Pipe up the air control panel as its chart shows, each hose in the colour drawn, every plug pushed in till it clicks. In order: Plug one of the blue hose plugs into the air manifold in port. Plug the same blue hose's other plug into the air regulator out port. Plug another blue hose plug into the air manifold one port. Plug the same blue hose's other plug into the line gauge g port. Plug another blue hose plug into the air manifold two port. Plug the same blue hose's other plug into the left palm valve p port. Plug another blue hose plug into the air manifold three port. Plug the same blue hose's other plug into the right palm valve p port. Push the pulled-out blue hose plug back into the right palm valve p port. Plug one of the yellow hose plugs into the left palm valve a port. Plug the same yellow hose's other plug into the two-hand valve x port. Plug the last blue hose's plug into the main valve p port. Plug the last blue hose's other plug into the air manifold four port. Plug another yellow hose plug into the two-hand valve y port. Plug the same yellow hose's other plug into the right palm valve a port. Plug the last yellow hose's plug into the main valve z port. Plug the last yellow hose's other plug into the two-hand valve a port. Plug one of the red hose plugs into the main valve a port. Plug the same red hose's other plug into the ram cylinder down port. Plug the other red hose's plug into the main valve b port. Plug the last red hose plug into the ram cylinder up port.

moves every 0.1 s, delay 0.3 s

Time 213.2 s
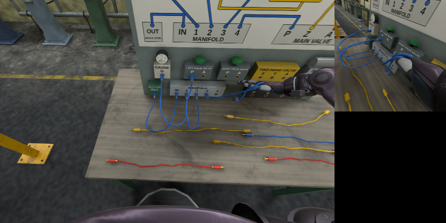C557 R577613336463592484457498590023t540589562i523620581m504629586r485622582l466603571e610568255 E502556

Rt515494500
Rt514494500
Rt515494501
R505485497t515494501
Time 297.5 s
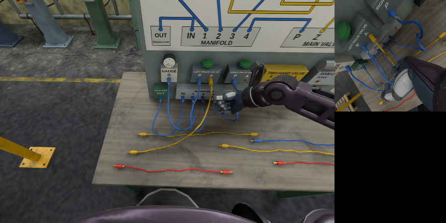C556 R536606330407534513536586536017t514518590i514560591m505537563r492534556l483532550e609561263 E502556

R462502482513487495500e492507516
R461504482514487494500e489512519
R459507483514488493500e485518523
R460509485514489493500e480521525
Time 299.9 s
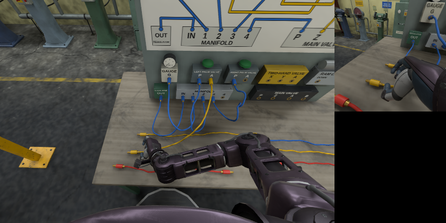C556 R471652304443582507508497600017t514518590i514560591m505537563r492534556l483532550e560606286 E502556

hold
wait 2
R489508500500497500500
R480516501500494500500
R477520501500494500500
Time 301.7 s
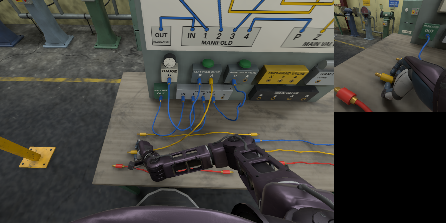C556 R462663304443582502500497600012t515522590i515556591m505537563r492534556l483532550e551609286 E502556

Ri501495500
Rt500499500i500495500
Ri500495500
Ri500495500
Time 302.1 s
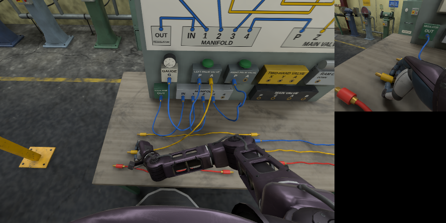C556 R462662304443582502500497600011t514520590i515551592m505537563r492534556l483532550e551609286 E502556

Ri501495499
Rt501510497i502492495m500500499r500500499l500501499
Rt502520492i504485488m500500497r500500497l500500498
Rt504527486i505479481
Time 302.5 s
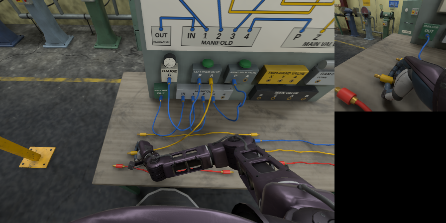C556 R462662304443582502500497600009t514519591i516546592m505537563r492534556l483532550e551609286 E502556

Rt504526486m500500497l500500498
Rt504525485m500500497r500500498l501500498
Rt504525484i506477480r500500498
Rt503525483i506476479m500500497r500500498l500500498
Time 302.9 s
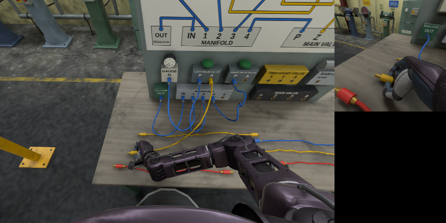C556 R462662304442582502500497600005t514523591i516545591m505537560r492534553l482533548e551609286 E502556

hold
Rt503525483i506475478m500500498r500500498l500500498
R500497500m500500498r500500498l500501498
R501483500499499501500
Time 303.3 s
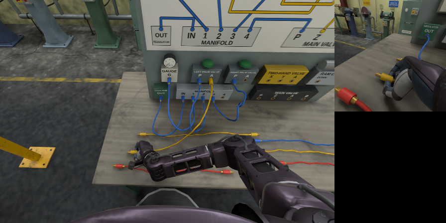C556 R462662304442582502500497600004t514525591i516546592m505537556r492534551l483533546e551609286 E502556

R503467501497499503500t504525482m500500498r500501498
R513457503494500506500e525480513
R524455505492501508500e537474511
R533455507490502510500e546469507
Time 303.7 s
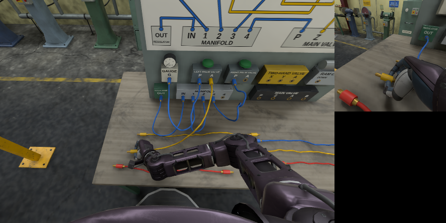C556 R462658304442581501500498600004t514525591i516546593m505537554r492534549l482534544e553608287 E502556

R538456507488502511500m500501499r499501499l500501499e550466501
R541457507487503510500e553463496
R543459507487505509500e552462490
R545462507487506509500e550460484
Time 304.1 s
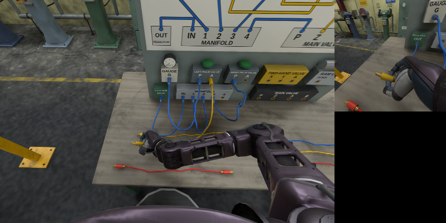C556 R472640306433574493501510599003t514526591i516547593m505537553r492535548l482534544e565599290 E502556

R547465507487507509500e549458478
R549468507486508508500e546456472
R548472507487509507500e540458469
R531482504491506504500e525474477
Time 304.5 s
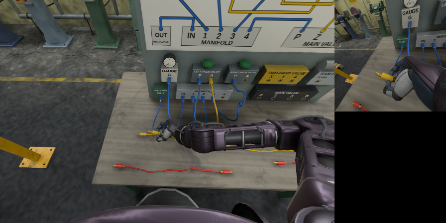C556 R489624309423562486506528596004t514526591i516547593m505538552r491536547l482535543e586584287 E502556

R512493502e510489490
hold
R498500501500500500500
R499500500
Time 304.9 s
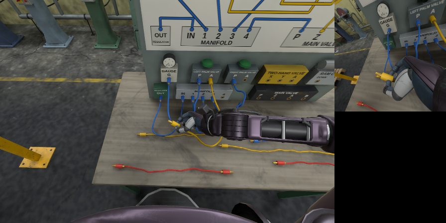C556 R505614311417554486512542590004t514526591i516547593m505538552r491536547l482535543e600569277 E502556

R500500499
R515494501496503501500t504524483i507473476
R535486504491508503500
R551481507488512505500
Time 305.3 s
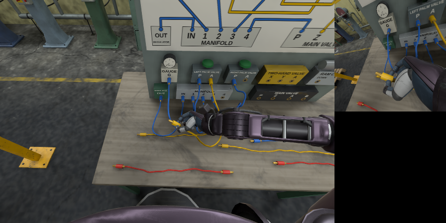C556 R505615311417554486512543590004t514526591i516547593m505538552r491536547l482535543e601569276 E502556

R555482507487514505500
R554485508486514505500
R553488509486514505500
R552491510487515505500
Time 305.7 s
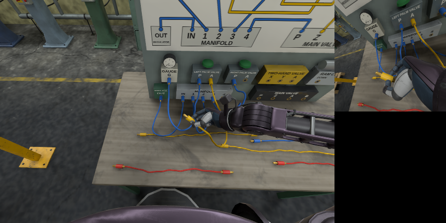C556 R519609313413548489520554582004t515526591i515547593m505538552r491536547l482535543e608562267 E502556

R553494510487516504500
R551497511487516504500
R550499512488517504500
R548501513488517504500
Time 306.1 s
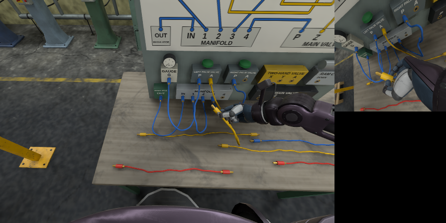C556 R541605317409541500531569565004t515526591i515547593m505538552r491536547l482535543e613555251 E502556

R548502513488517503500
R546504515489517503500
R544505517490517504500
R543507518489518504500
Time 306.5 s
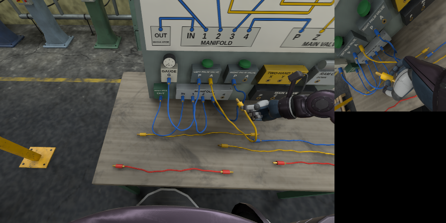C556 R562604323408536514539581544004t515526591i515547593m505538552r491536547l482535543e614554243 E502556

R542508519489518504500
R541509521490518503500t502524484
R539510522491518503500
R536510523491518504500e496502523
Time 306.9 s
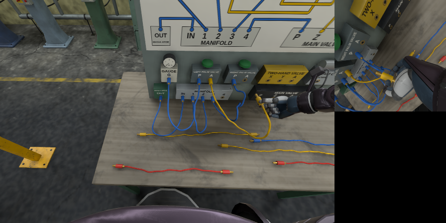C556 R580607330411535530542588522004t515526591i515547593m505538552r491536547l482535543e614554244 E502556

R534511524491517504500e494501527
R528511526492515503500
R521511528494513502500
R512511530495511502500
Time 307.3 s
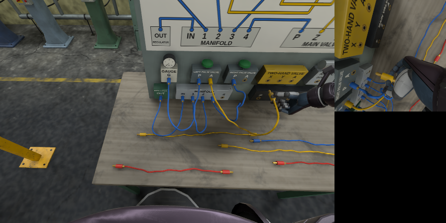C556 R596611339419534547539592500004t514526591i515547593m505538552r491536547l482535543e613555252 E502556

R504511531497508501500
R499507523498505500500
R498503511
hold
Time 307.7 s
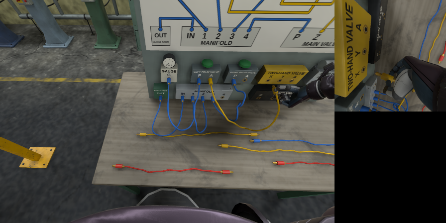C556 R604615351426536557534593486004t514526591i515547593m505538552r491536547l482535543e609557265 E502556

hold
hold
hold
hold
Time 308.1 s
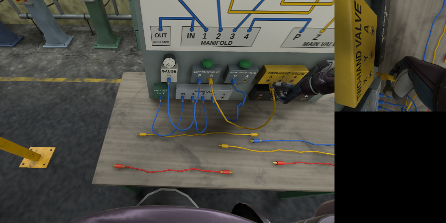C556 R604617355428536558533593484004t514526591i515547593m505538552r491536547l482535543e605559271 E502556

hold
R499498499
hold
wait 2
R496498501
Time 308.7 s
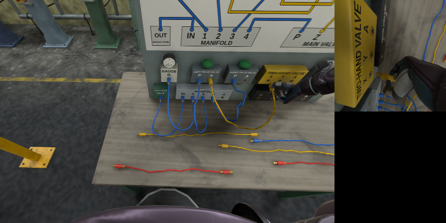C556 R604617355428536559533593484004t514526591i515547593m505538552r491536547l482535543e606559271 E502556

R494497504
R495498506
R498499507
R499499507
R499499507
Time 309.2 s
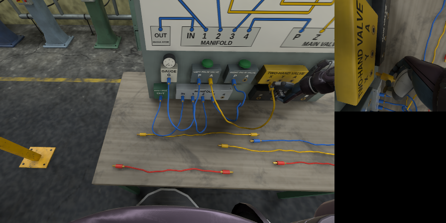C556 R603616356428536559533593484004t514526591i515547593m505538552r491536547l482535543e605559272 E502556

hold
hold
hold
hold
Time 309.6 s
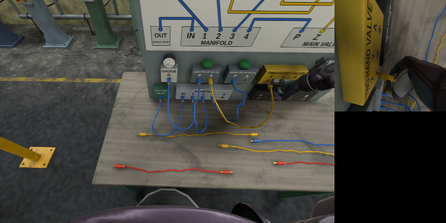C556 R603616359428536559533593484004t514526591i515547593m505538552r491536547l482535543e603559275 E502556

R502499501503500500500
R506499503505499500500
R505499505
R502499507501500500500
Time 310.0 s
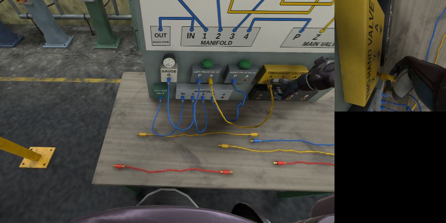C556 R603616359428536559533593483004t514526591i515547593m505538552r491536547l482535543e603560275 E502556

R500499509499501500500
R500499510497501500500
R500498510497501500500
R499498511497502500500
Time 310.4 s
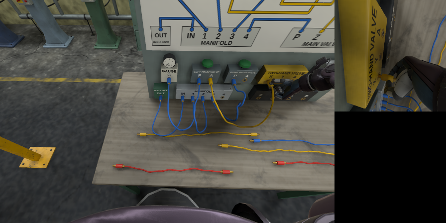C556 R605616361427534559533593487004t513526591i515548593m505538552r491536547l482535543e602561278 E502556

R499498511498502500500
R499498511498502500500
hold
hold
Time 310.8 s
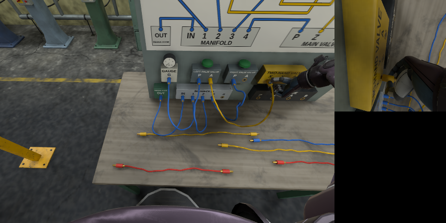C556 R606616363427537558533593483003t510527590i515548593m505538552r491536547l482535543e598562283 E502556

hold
hold
R498498507
R499499504502500499500
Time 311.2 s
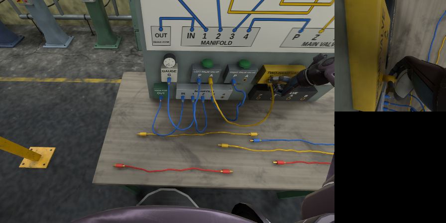C556 R606616364428538558533592480003t509527590i515548593m505538552r491536547l482535543e597562286 E502556

R499499498505498499500
R498499495505498500500
R498499495
R499498495501500500500
hold
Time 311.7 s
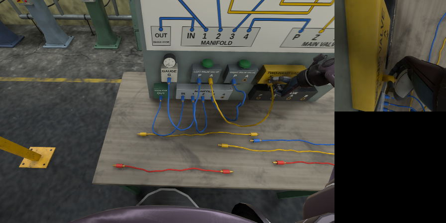C556 R606616364428537559533593483003t510527591i515548593m505538552r491536547l482535543e599562283 E502556

hold
hold
Rt505522485i506475480m500500501l500500501
Rt504511493i503488491m500499504r500500501
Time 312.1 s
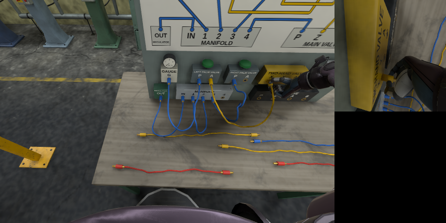C557 R605616362427535559533593486004t512527591i515548593m505538552r491536547l482535543e601561278 E502556

Rt502499499i499506497m500498507r500498506l500499504
Rt502492499i499513498m500500505r500499505l500498506
Rt501491500i499513499m500500503l500498506
Rm500500504r500500502l500499505
Rt500498500i500502500
